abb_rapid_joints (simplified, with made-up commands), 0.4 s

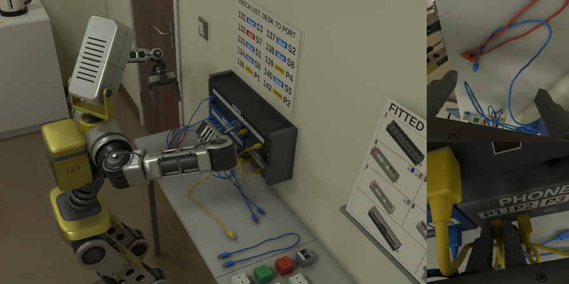R joints 103 31 -114 111 -133 68 96, 535 -102 179, 71 -1 -71, -1 -100 1, 14. L joints 109 74 -115 82 -52 82 90, 431 381 186, -1 -53 -85, 100 -3 0, 100. Torso joints 375. Base. Camera -209 -1341 1245, 37 73 -57, 89 -45 0
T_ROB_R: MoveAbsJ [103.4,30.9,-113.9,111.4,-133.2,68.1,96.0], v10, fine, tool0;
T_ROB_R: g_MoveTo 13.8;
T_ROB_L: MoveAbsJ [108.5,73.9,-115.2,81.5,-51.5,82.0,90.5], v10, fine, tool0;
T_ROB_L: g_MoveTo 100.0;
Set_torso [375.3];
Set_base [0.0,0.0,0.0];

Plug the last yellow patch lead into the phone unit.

T_ROB_R: MoveAbsJ [103.4,30.9,-113.8,111.4,-133.1,68.2,96.0], v10, fine, tool0;
T_ROB_R: g_MoveTo 0.0;
T_ROB_L: MoveAbsJ [108.5,73.8,-115.2,81.4,-51.5,82.2,90.2], v10, fine, tool0;
Set_base [-0.1,0.0,0.0];
